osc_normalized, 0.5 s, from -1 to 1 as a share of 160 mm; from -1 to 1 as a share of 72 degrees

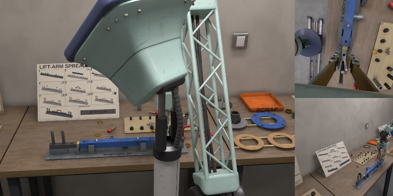R 594 -214 56, 0 1 -100, 89 -46 0, 19. Base. Camera -490 549 869, 77 -48 -42, -53 -85 0

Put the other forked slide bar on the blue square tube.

[0.001, 0.000, -0.013, 0.000, 0.000, 0.000, 0.64, 0.000, 0.000, 0.000]
